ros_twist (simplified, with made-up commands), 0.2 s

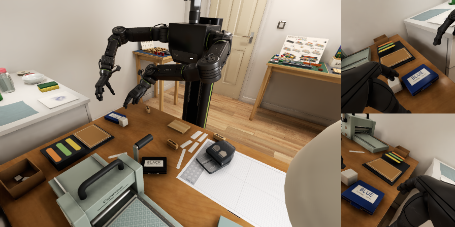R 576 -198 102, -3 31 -95, 98 21 4, 81, tips 12 -9 104, 20 87 105, 6 88 106, -8 34 55, -18 33 50. L 522 -43 97, 4 -36 -93, -99 -11 0, 81, tips 13 9 103, 20 -88 105, 5 -88 105, -9 -34 55, -18 -32 50. Base. Camera 992 608 520, -66 -53 -53, -65 76 4

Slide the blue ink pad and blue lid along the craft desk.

right_twist: {linear: {x: 0.082, y: 0.093, z: -0.099}, angular: {x: 0.13, y: -0.01, z: -0.01}}
right_gripper: {position: 0.080}
right_thumb: {thumb_x: 0.000, thumb_y: 0.000, thumb_z: 0.000}
right_index: {index_x: 0.000, index_y: 0.000, index_z: 0.000}
right_middle: {middle_x: 0.000, middle_y: 0.000, middle_z: 0.000}
right_ring: {ring_x: 0.000, ring_y: 0.000, ring_z: 0.000}
right_little: {little_x: 0.000, little_y: 0.000, little_z: 0.000}
left_twist: {linear: {x: 0.003, y: -0.002, z: 0.000}, angular: {x: 0.01, y: 0.01, z: 0.00}}
left_gripper: {position: 0.081}
left_thumb: {thumb_x: 0.000, thumb_y: 0.000, thumb_z: 0.000}
left_index: {index_x: 0.000, index_y: 0.000, index_z: 0.000}
left_middle: {middle_x: 0.000, middle_y: 0.000, middle_z: 0.000}
left_ring: {ring_x: 0.000, ring_y: 0.000, ring_z: 0.000}
left_little: {little_x: 0.000, little_y: 0.000, little_z: 0.000}
cmd_vel: {linear: {x: 0.000, y: 0.000}, angular: {z: 0.00}}
